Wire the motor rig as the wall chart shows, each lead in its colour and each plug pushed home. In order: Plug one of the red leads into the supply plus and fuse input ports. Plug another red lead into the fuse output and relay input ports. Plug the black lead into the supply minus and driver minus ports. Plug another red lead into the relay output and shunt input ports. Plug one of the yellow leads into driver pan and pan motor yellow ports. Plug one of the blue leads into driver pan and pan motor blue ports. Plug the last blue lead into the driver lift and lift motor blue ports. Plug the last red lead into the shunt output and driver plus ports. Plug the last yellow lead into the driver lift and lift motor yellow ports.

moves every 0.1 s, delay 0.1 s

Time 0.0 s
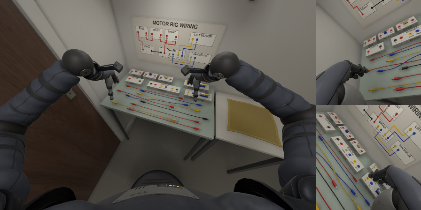C552 R543590344500600500496500600096t515488623i521606624m504606625r487607622l472604602e615571292 L447589345500600500504500400096t515512623i521394624m504394625r487393622l472396602e384574284

hold
R500497500 L500497500
R500491500e500491500 L500490500e500491500
R500482500e500482500 L500482500e500482500
R500476499e500477500 L500476499e500477500
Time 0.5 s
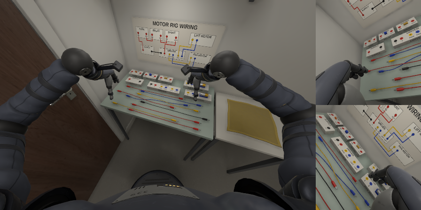C552 R543590344500600500496500600096t515488623i521606624m504606625r487607622l472604602e615571292 L447589345500600500504500400096t515512623i521394624m504394625r487393622l472396602e384574284

R500474499e500476501 L500473499e500476501
R500476500e500477501 L500475500e500477501
R500479500e500480500 L500480500e500480500
R500484500e501482498 L500486500e499482498
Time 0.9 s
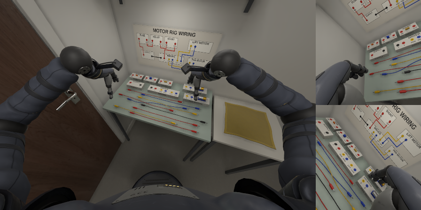C552 R543589344500600500496500600096t515488623i521606624m504606625r487607622l472604602e615572293 L447588345500600500504500400096t515512623i521394624m504394625r487393622l472396602e384574284

R500492500e501488498 L500492500e499488498
hold
hold
hold
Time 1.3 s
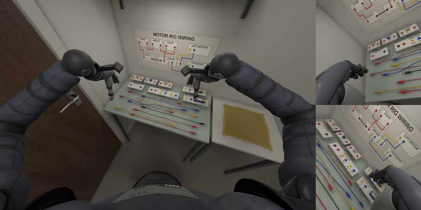C552 R543590344500600500496500600096t515488623i521606624m504606625r487607622l472604602e615571292 L447589345500600500504500400096t515512623i521394624m504394625r487393622l472396602e384574283

hold
hold
L501501499
L502506500501500500500e502507499
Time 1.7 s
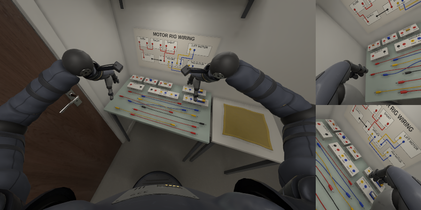C552 R543590344500600500496500600096t515488623i521606624m504606625r487607622l472604602e615571292 L447589345500600500504500400096t515512623i521394624m504394625r487393622l472396602e384574284

L504513500503501501500e504515497
L506520499504502501500e505522494
L508524497506501500500e506529490
L509527495507501500500e507532487
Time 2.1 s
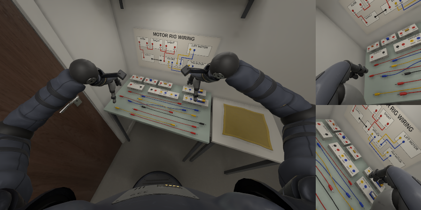C552 R543590344500600500496500600096t515488623i521606624m504606625r487607622l472604602e615571292 L449597345499600506503506400096t515512623i521394624m504394625r487393622l472396602e386583281

L509528493507501500500e509534484
L509527492508501500500e509535480
L508524490508500500500e509534477
L505521488507499500500e509531476
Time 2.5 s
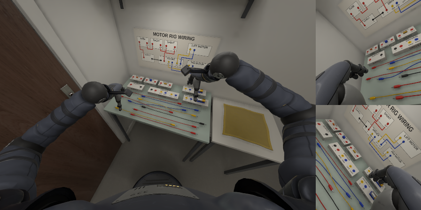C552 R543590344500600500496500600096t515488623i521606624m504606625r487607622l472604602e615571292 L453608342499599517502517401096t515512623i521394624m504394625r487393622l472396602e389598272

L504517488506498500500e508527477
L502513489506498500500e507521479
L501508492504499500500e505515483
L500505495502500500500e503509490
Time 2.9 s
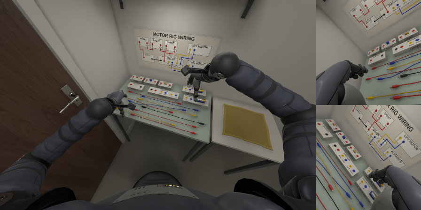C552 R543590344500600500496500600096t515488623i521606624m504606625r487607622l472604602e615571292 L454614338499597525504525403096t515512623i521394624m504394625r487393622l472396602e392607264

L500502498
hold
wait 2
R499501500
R498504500501499500500
